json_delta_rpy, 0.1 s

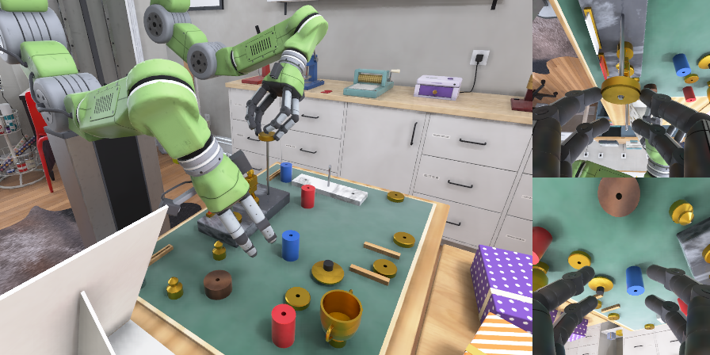R 557 -149 113, 23 37 -90, -84 54 0, 53, tips 19 -35 147, 18 35 147, -18 34 146, -18 -35 147. L 438 66 211, -6 -61 -79, 100 -10 0, 37, tips 18 26 147, 18 -27 147, -18 -20 146, -18 20 145. Base. Camera 820 -488 424, -51 74 -45, 83 56 -1

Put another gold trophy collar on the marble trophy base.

{"right": {"grip": 0.43}, "left": {"position": {"x": -0.6, "y": 0.2, "z": -13.7}, "grip": 0.17}}
